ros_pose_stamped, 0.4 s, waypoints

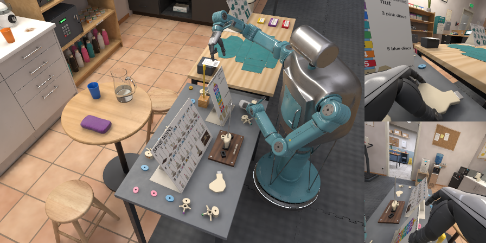R 485 -309 1115, -20 42 -88, 82 57 9, 53, tips 15 0 124, 15 93 125, 6 44 74. L 282 -255 750, -47 -52 -71, -74 67 0, 56, tips 15 3 125, 15 -91 126, 6 -45 62. Base. Camera 871 1022 1988, -8 -70 -71, -99 15 -4
right_pose: {position: {x: 0.4852, y: -0.3087, z: 1.1154}, orientation: {x: -0.438, y: -0.866, z: -0.148, w: 0.192}}
right_gripper: {position: 0.0533}
right_thumb: {thumb_x: 0.0150, thumb_y: 0.0003, thumb_z: 0.1243}
right_index: {index_x: 0.0150, index_y: 0.0934, index_z: 0.1254}
right_middle: {middle_x: 0.0061, middle_y: 0.0438, middle_z: 0.0740}
left_pose: {position: {x: 0.2819, y: -0.2550, z: 0.7503}, orientation: {x: 0.375, y: -0.845, z: 0.155, w: 0.349}}
left_gripper: {position: 0.0557}
left_thumb: {thumb_x: 0.0151, thumb_y: 0.0027, thumb_z: 0.1248}
left_index: {index_x: 0.0153, index_y: -0.0911, index_z: 0.1257}
left_middle: {middle_x: 0.0062, middle_y: -0.0448, middle_z: 0.0623}
base: {forward: 0.0000, left: 0.0000, turn_left: 0.000}

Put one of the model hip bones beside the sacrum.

right_pose: {position: {x: 0.4850, y: -0.3086, z: 1.1151}, orientation: {x: -0.437, y: -0.867, z: -0.148, w: 0.190}}
right_gripper: {position: 0.0535}
right_thumb: {thumb_x: 0.0152, thumb_y: -0.0006, thumb_z: 0.1242}
right_index: {index_x: 0.0151, index_y: 0.0936, index_z: 0.1253}
right_middle: {middle_x: 0.0062, middle_y: 0.0437, middle_z: 0.0736}
left_pose: {position: {x: 0.2990, y: -0.2315, z: 0.7869}, orientation: {x: 0.300, y: -0.903, z: 0.098, w: 0.292}}
left_gripper: {position: 0.0407}
left_thumb: {thumb_x: 0.0166, thumb_y: -0.0304, thumb_z: 0.1241}
left_index: {index_x: 0.0174, index_y: -0.0589, index_z: 0.1227}
left_middle: {middle_x: 0.0063, middle_y: -0.0449, middle_z: 0.0621}
base: {forward: 0.0001, left: 0.0001, turn_left: 0.000}
